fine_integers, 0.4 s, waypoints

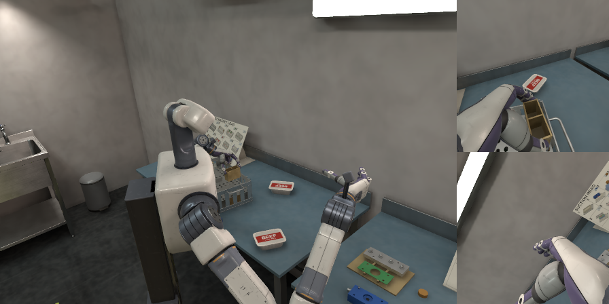R 534 -133 508, 3 100 6, 99 -3 -13, 96, tips 15 -12 123, 21 106 124, 4 106 125, -13 107 122, -28 104 102. L 268 570 213, 22 -48 -85, -91 -42 0, 75, tips 15 -3 125, 24 -93 126, 6 -93 125, -10 -43 56, -22 -42 50. Base. Camera 78 -978 1013, 11 91 -41, 98 -15 -9
53396,-13263,50790,-12464,-10534,-11617,9600,1494,-1205,12306,2111,10566,12424,394,10633,12532,-1255,10669,12162,-2813,10437,10222,26791,57026,21304,23319,-14848,6612,7494,1458,-299,12484,2391,-9283,12574,648,-9303,12525,-999,-4305,5568,-2191,-4174,5048,0,0,0

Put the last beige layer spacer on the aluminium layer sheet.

53423,-13257,50726,-12472,-10540,-11617,9600,1492,-1200,12307,2112,10562,12425,393,10631,12533,-1256,10666,12164,-2814,10435,10224,25326,55435,21304,22382,-15801,6428,6032,1552,-1956,12500,2346,-8432,12639,605,-8444,12533,-1011,-4330,5559,-2120,-4093,5087,-6,7,5
